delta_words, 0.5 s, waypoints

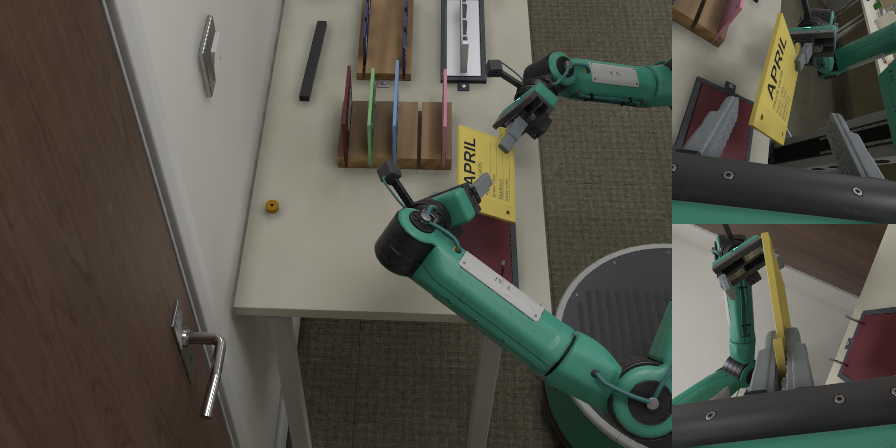R 222 1192 1118, -49 -5 -87, -49 84 22, 6. L 134 1129 970, 43 43 80, 80 -58 -11, 80. Base. Camera 1345, -4 78 63, 100 5 0

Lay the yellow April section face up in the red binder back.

R right 1 down 54 near 37 tipnear 1 cw 7 tipright 29 close 6 L right 18 down 30 near 40 tipnear 11 ccw 9 tipleft 24 B500500500
